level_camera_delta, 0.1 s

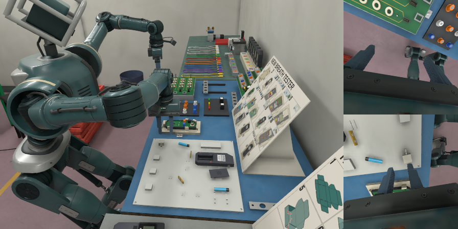R -46 508 792, 0 100 0, -100 0 3, 30. L -86 421 1221, 0 100 0, 6 0 -100, 110. Base. Camera 567, -2 49 87, 100 5 0

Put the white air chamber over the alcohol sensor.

R484511487500498500500 L500500500500500500500 B500500500
